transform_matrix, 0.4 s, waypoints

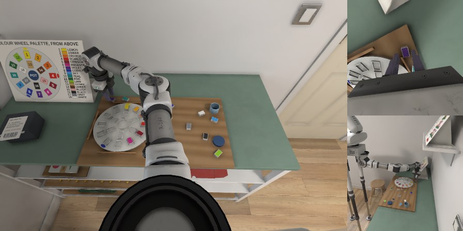R 869 243 53, 1 1 -100, 94 -34 0, 33. Base. Head -7 53. Camera 244 -9 669, 60 -7 -80, -12 -99 0
matrix: 0.335 0.942 0.007 0.869 0.942 -0.335 0.007 0.243 0.009 0.004 -1.000 0.053; gripper: 0.033
base: 0.000 0.000 0.000
head: -0.121 0.926

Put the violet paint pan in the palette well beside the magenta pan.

matrix: 0.314 0.949 0.013 0.870 0.949 -0.314 0.007 0.244 0.011 0.010 -1.000 0.033
